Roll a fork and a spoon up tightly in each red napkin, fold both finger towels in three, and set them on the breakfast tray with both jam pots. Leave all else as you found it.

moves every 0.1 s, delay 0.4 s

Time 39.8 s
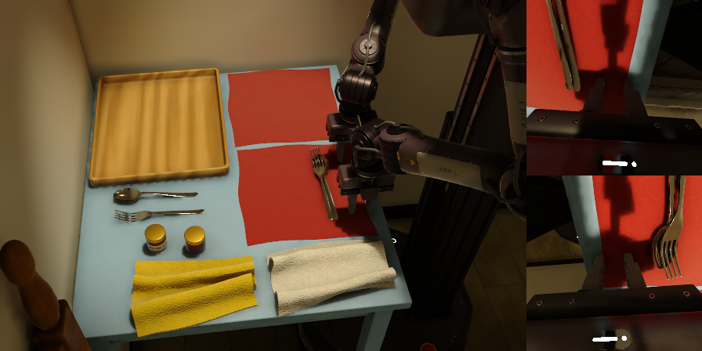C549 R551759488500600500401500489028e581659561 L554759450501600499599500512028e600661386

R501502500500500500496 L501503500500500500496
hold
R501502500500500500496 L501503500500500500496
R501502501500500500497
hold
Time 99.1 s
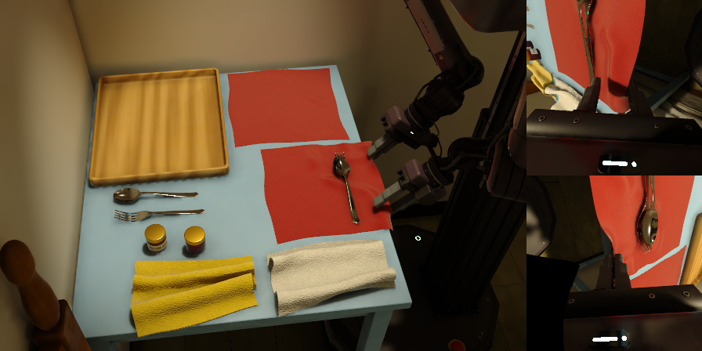C549 R564757490436577492424436491002e576665550 L566758451430571492570571508033e598667398

hold
L500500500500500501494
L501500500
L501500500500500500495
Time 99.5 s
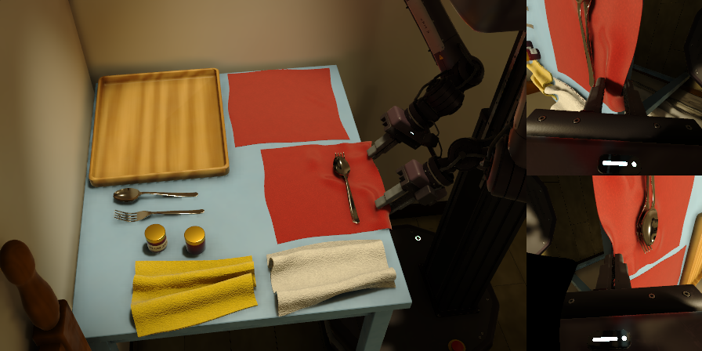C549 R564757490436577492424436491002e576665550 L566758451430571492570571508021e599667398

hold
L500500500500500500497
L501499500
L501500500500500500497
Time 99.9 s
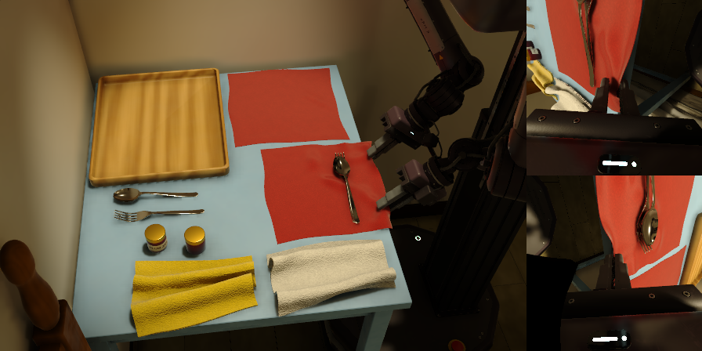C549 R564757490436577492424436491002e576665550 L566758451429570492570571508009e599667398

hold
L501500500
L501500500500500500504
hold
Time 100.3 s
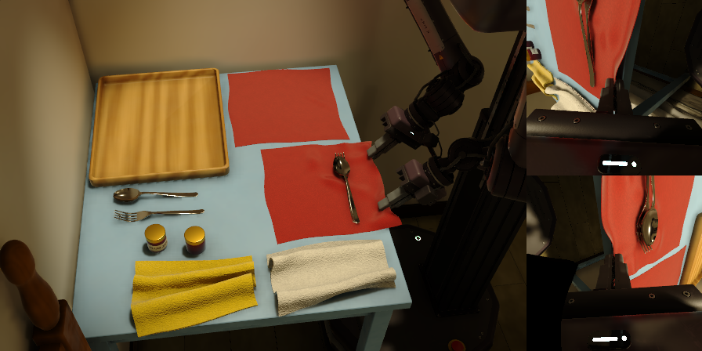C549 R564757490436577492424436491002e576665550 L566758451430570492570571508002e599667398

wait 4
R499496500501500497500 L500496499500500496500
R497491500501500494500 L498492499501500492500
R494488499501500491500 L495488500502500489500
R493487499501500489500 L495487500502500486500
R492487499501500487500 L494488499502500485500
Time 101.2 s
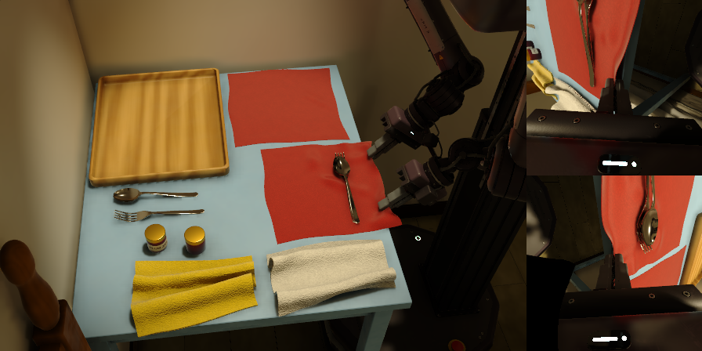C549 R564757490436577492424436491002e576665550 L566758451429570492570571508002e599667398

R491488498502500486500 L493489499502500484500
R490490498502500485500 L492490500502500484500
R489491498501500485500 L491491500502500484500
R489492498501500485500 L491493500502500485500
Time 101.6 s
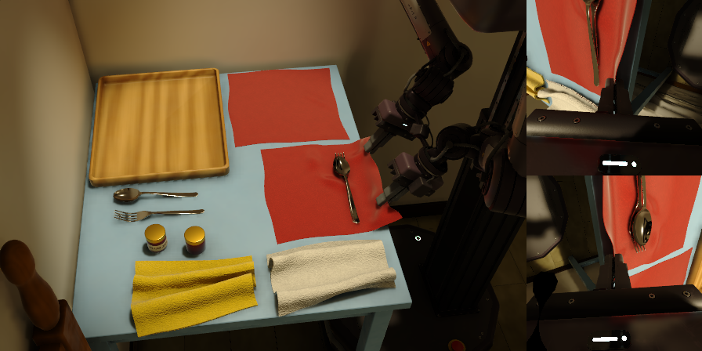C549 R562752489449586494415448490002e571662557 L564753450444583493582556510002e594664388

R489493498501500485500e529499511 L491494499502500485500
R489495499502500486500e532506499 L491495499502500485500
R488497500502499486500e536513485 L490497499502501485500e535509519
R488499499502499485500e539520469 L489499498502501485500e533514534
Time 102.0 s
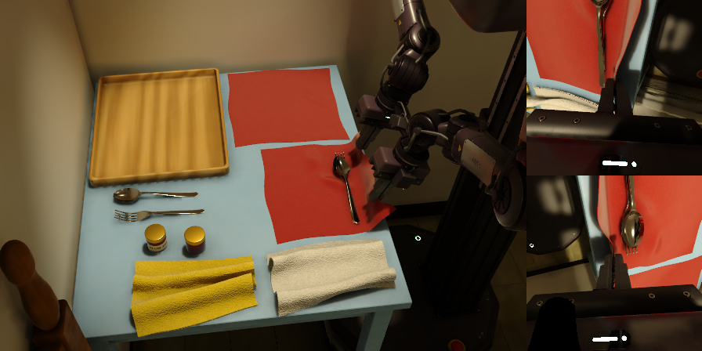C549 R557748488466594496407466489002e571656568 L560749450463593495592537511002e594658377

R488501501502500484500e537523454 L489501497502500484500e528518548
R488503501502500484500 L490503497502500484500
R489505501503500485500 L490504496501500484500
R489505500503500485500 L490504497501500484500
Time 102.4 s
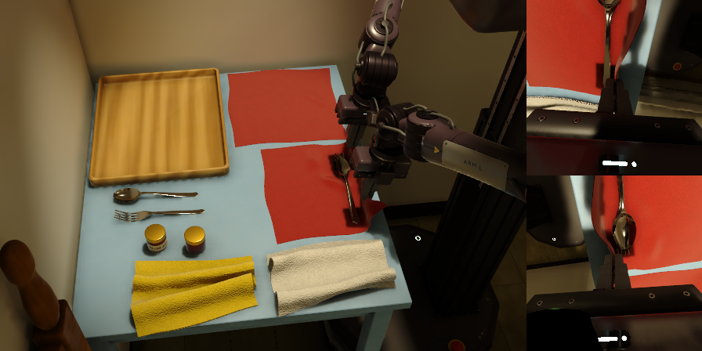C549 R551746488490599499401490488002e584658568 L555747450487599498599513511002e608659379

R490505499502500485500 L490504498501500484500
R492506499502500485500 L491505499501500484500
R492506499502500485500 L492506499502500484500
R493507498502500485500 L493507500502500484500
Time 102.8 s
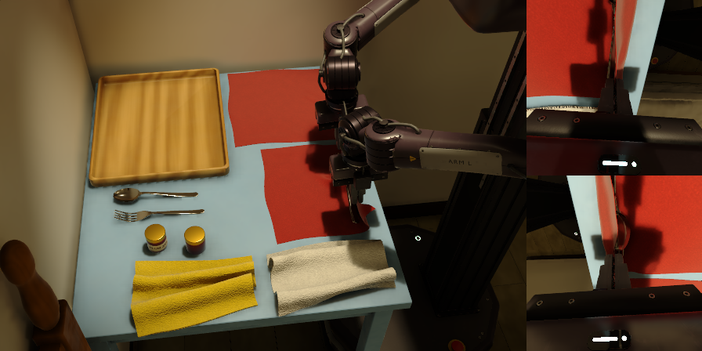C549 R546748488514599502402514489002e597667546 L550749449512599501599488512002e616667402

R494508498502500486500 L494509500501500485500
R496507499502500488500 L496509500501500488500
R498505500501500491500 L497506499501500491500
R500503500501500495500 L499503499501500494500
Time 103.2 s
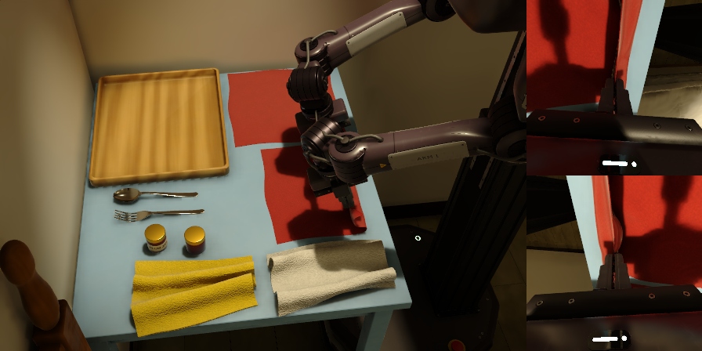C549 R542751487537593504408537489002e592669523 L547752448536593505593464511002e606669422

hold
hold
hold
hold
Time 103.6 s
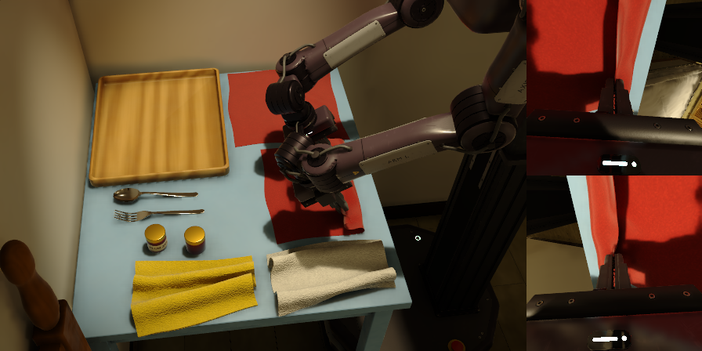C549 R540754487552585506415552490002e580668515 L544755448552585506585448510002e592668427

hold
R500500501500500500514 L500500500500500500514
hold
hold
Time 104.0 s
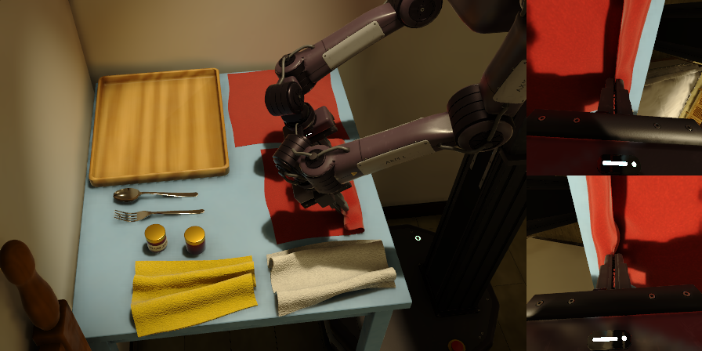C549 R541754487552585506416553491002e578668515 L545755448553585506584447510002e591668427

hold
hold
hold
hold
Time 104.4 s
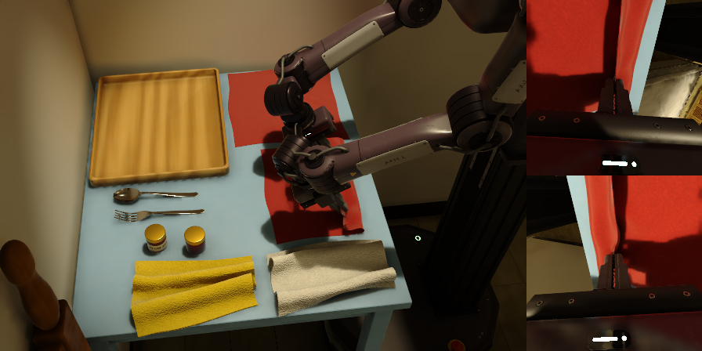C549 R540754487553585506416553491002e578668515 L544756448553585507584447510002e590668427

hold
hold
R496499499500500501500 L497499500499500501500
R491499498500500502500 L491499499499500503500
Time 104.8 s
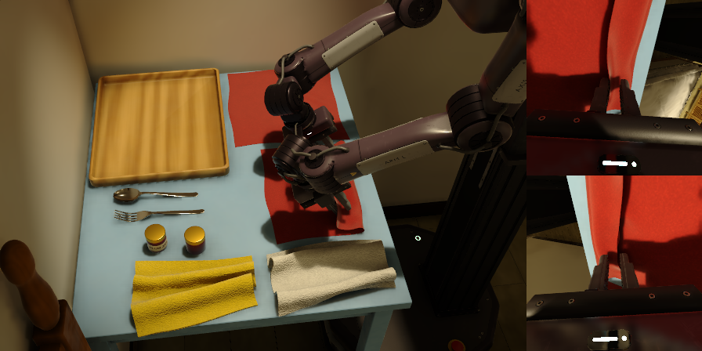C549 R540754487552585506416553491016e578668515 L544756448553585506584447510016e590668427

R486499498499500504500 L486499498500500504500
R483498498499500507505 L483498498500500506504
R482497498499500509500 L482497498499500508500
R482496498499500510517 L482495498498500510517
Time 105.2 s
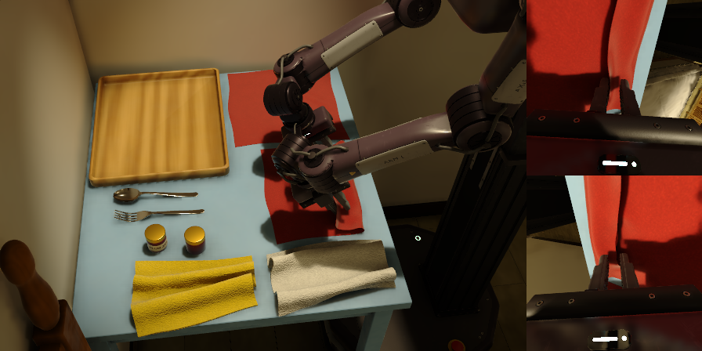C549 R540754487552585506415552491016e578668515 L544755448552585506584447510016e590668427

R483493499498500512500 L482492498499500512500
R482491499498500513527 L482490497499500513517
R483489498498500515500 L483487497498500515500
R483488498498500515513 L484486498498500516513
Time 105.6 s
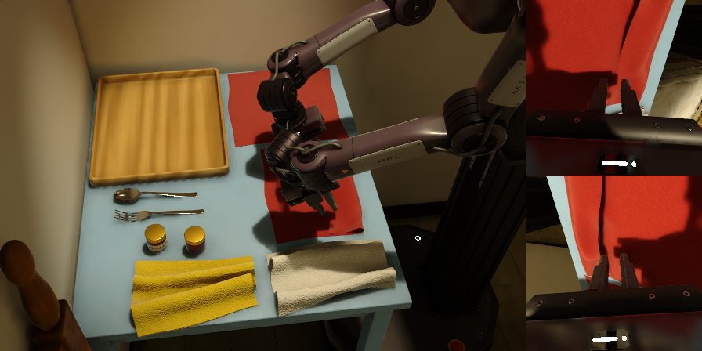C549 R531753486542590505410543490016e576668517 L535755447543590505590457510026e588668425

R488490498499500513500 L488487499499500514500
R491492498499500510500 L491490499499500511500
R496495499499500506500 L496494500
R499498500
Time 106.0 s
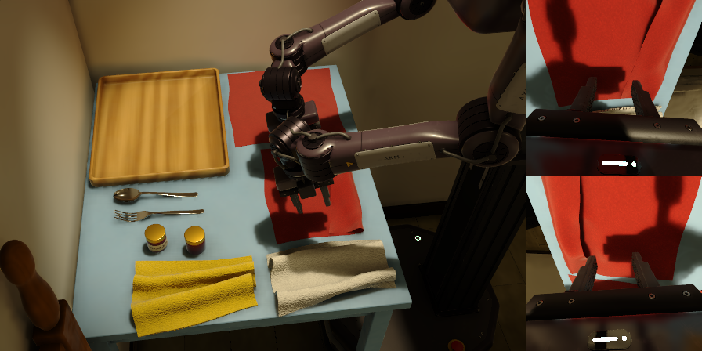C549 R523749485522597503403523489057e578669524 L527750446523597502597477511057e592669420

hold
hold
R495505499500500502500 L495506499500500503500
R489511498499500504496 L489512499500500505496
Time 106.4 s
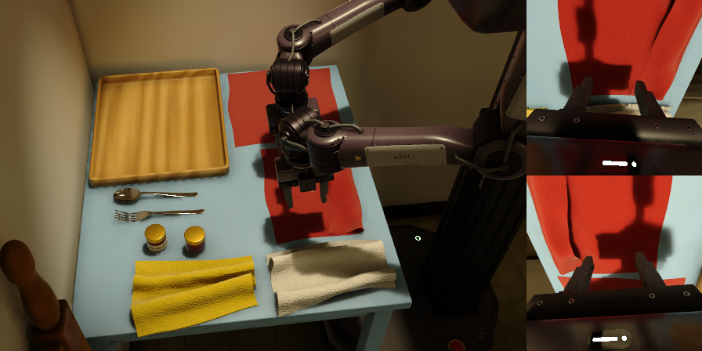C549 R520746484510599502401510489060e580669532 L524746446510599501599490512060e597669414

R484517498499500506500 L485516498499500506500
R483519498499500507500 L483519498499500506500
R487518500499500505500 L488518498500500505500
R494515500 L494515498500500503500
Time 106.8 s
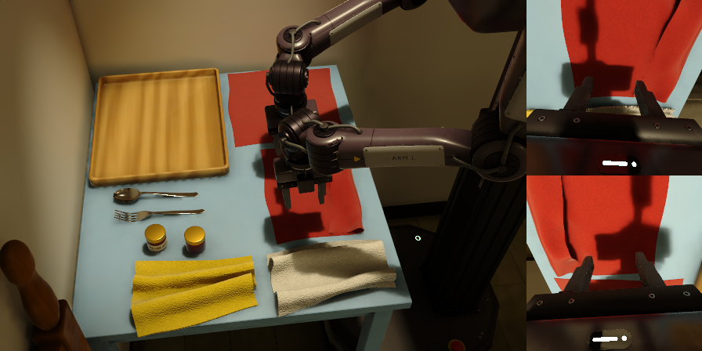C549 R518748484508600501401508489060e579669533 L522748445508600501599492512060e596669413

R499511500500500502500 L499512499
R501509500 L501509500
R501506500 L501506501
R501503500 L501503500
